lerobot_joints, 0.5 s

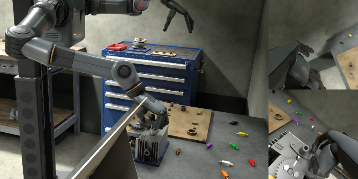R joints -8 76 -7 100 57 -43 27, 524 -538 90, 0 1 -100, 99 -17 0, 2, tips 17 32 107, 25 57 109, 6 45 64, -13 42 57. L joints 80 39 -57 104 54 -95 73, 607 -12 362, 0 0 -100, -100 0 0, 96, tips 17 13 122, 29 -106 123, 6 -107 125, -18 -107 121. Torso joints 746. Base. Camera 523 -1417 522, -7 95 -32, 99 9 4
{"right_j1.pos": -8.5, "right_j2.pos": 75.7, "right_j3.pos": -7.1, "right_j4.pos": 99.7, "right_j5.pos": 57.4, "right_j6.pos": -43.2, "right_j7.pos": 27.0, "right_grip.pos": 2, "right_thumb_x.pos": 16.6, "right_thumb_y.pos": 32.1, "right_thumb_z.pos": 107.5, "right_index_x.pos": 24.8, "right_index_y.pos": 56.8, "right_index_z.pos": 109.0, "right_middle_x.pos": 5.6, "right_middle_y.pos": 44.8, "right_middle_z.pos": 63.6, "right_ring_x.pos": -13.5, "right_ring_y.pos": 42.0, "right_ring_z.pos": 56.6, "left_j1.pos": 80.2, "left_j2.pos": 38.9, "left_j3.pos": -56.5, "left_j4.pos": 103.6, "left_j5.pos": 54.4, "left_j6.pos": -95.2, "left_j7.pos": 73.5, "left_grip.pos": 100, "left_thumb_x.pos": 16.9, "left_thumb_y.pos": 12.6, "left_thumb_z.pos": 122.0, "left_index_x.pos": 29.1, "left_index_y.pos": -106.0, "left_index_z.pos": 123.5, "left_middle_x.pos": 5.6, "left_middle_y.pos": -106.9, "left_middle_z.pos": 124.6, "left_ring_x.pos": -18.0, "left_ring_y.pos": -107.0, "left_ring_z.pos": 121.0, "t1.pos": 745.8, "forward.pos": 0.0, "left.pos": 0.0, "turn_left.pos": 0.0}

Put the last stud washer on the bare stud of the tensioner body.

{"right_j1.pos": -8.3, "right_j2.pos": 75.4, "right_j3.pos": -7.4, "right_j4.pos": 99.5, "right_j5.pos": 57.1, "right_j6.pos": -43.0, "right_j7.pos": 26.9, "right_grip.pos": 1, "right_thumb_x.pos": 18.1, "right_thumb_y.pos": 40.0, "right_thumb_z.pos": 104.1, "right_index_x.pos": 23.9, "right_index_y.pos": 49.1, "right_index_z.pos": 104.6, "right_middle_x.pos": 5.6, "right_middle_y.pos": 44.8, "right_middle_z.pos": 63.6, "right_ring_x.pos": -13.2, "right_ring_y.pos": 41.3, "right_ring_z.pos": 57.0, "left_j1.pos": 80.2, "left_j2.pos": 38.8, "left_j3.pos": -56.5, "left_j4.pos": 103.6, "left_j5.pos": 54.4, "left_j6.pos": -95.3, "left_j7.pos": 73.5, "left_grip.pos": 100, "left_thumb_x.pos": 16.9, "left_thumb_y.pos": 12.6, "left_thumb_z.pos": 122.0, "left_index_x.pos": 29.1, "left_index_y.pos": -106.0, "left_index_z.pos": 123.5, "left_middle_x.pos": 5.6, "left_middle_y.pos": -106.9, "left_middle_z.pos": 124.6, "left_ring_x.pos": -18.0, "left_ring_y.pos": -107.0, "left_ring_z.pos": 121.0, "t1.pos": 745.8, "forward.pos": 0.0, "left.pos": 0.0, "turn_left.pos": 0.0}
